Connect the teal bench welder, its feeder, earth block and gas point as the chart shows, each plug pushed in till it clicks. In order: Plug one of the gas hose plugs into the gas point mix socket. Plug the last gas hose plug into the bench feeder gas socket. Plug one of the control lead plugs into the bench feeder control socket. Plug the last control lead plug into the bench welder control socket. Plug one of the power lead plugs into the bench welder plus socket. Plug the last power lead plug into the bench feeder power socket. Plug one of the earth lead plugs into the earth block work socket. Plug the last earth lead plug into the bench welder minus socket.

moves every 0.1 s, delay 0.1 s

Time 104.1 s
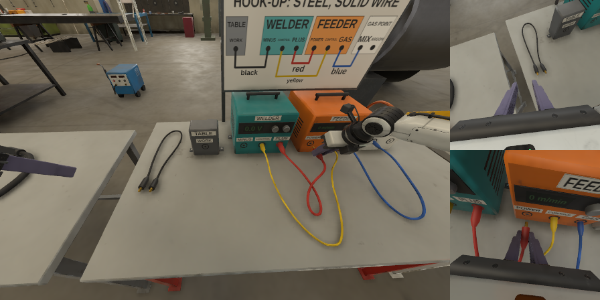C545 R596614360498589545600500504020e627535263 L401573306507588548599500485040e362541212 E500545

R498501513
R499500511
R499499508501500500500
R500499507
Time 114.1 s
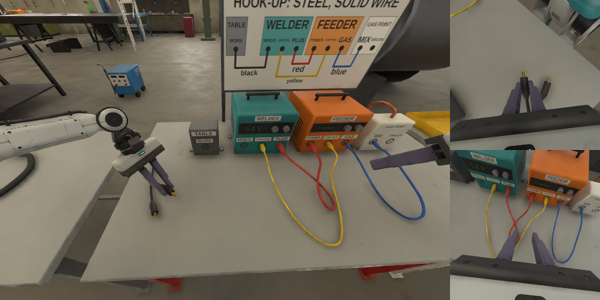C545 R598573311493588547599500515039e636541218 L451615317537591480453500412020e379539274 E500545

L515499513500472500500
L515498513500472500500
L515498513500471500500
L514499513500471500500
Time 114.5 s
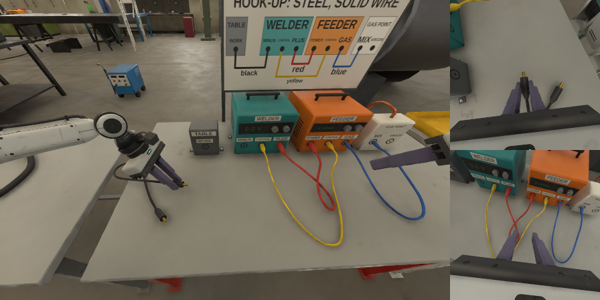C545 R598573311493588547599500515039e636541218 L458614323542591497494500400020e378539273 E500545

L513499513500472500500e502494504
L513499513500472500500e506492507
L513498513500471500500
L513498513500471500500
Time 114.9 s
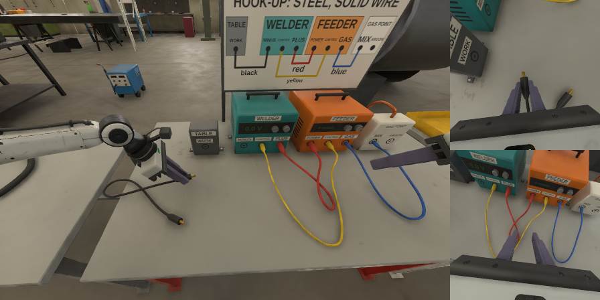C545 R598573311493588547599500515039e636541218 L464614329539591516537500407020e379537274 E500545

L513499512500471500500
L513499512500472500500
L512498512500472500500
L511498512500471500500
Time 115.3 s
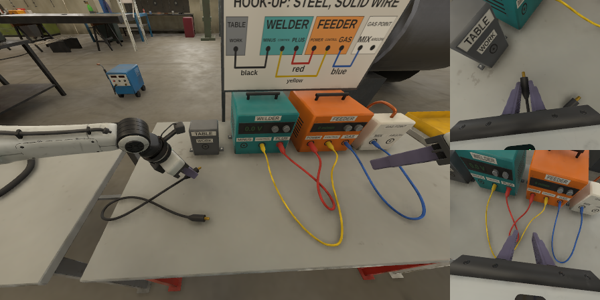C545 R598573311493588547599500515039e636541218 L470613335529591531573500432020e384535280 E500545

L511499512500471500500e526498521
L511499511500471500500e528499521
L511499510500471500500e532500521
L510499512500472500500e532501519
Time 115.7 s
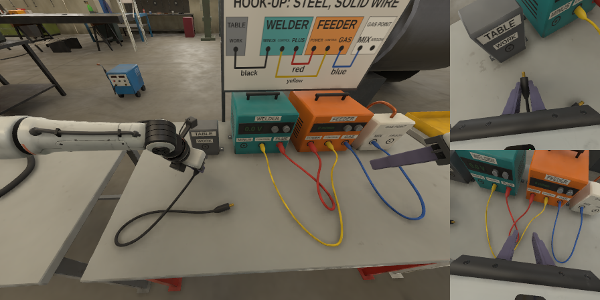C545 R598573311493588547599500515039e636541218 L475613340512591540595500470020e395535289 E500545

L508501520500476500500e530502516
L506503527500481500500
L504504528500489500500
L501504524
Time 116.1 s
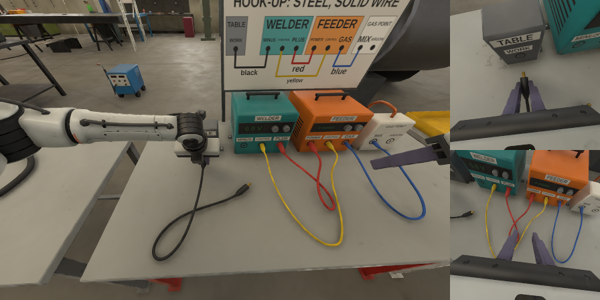C545 R598573311493588547599500515039e636541218 L478614349498591542600501503020e409536296 E500545

L499502514
L499500504500500499500
hold
L500500499500500500500
